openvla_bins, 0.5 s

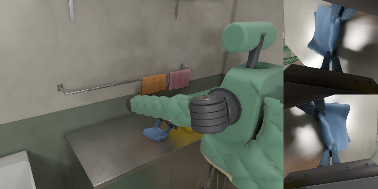R 118 263 1711, -50 87 -4, -65 -40 -65, 9. L 179 302 1631, -57 82 6, 65 41 64, 8. Base. Camera 948, 3 -92 -40

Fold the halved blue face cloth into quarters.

128 129 129 128 128 128 13 128 128 128 127 128 128 13 128 128 128
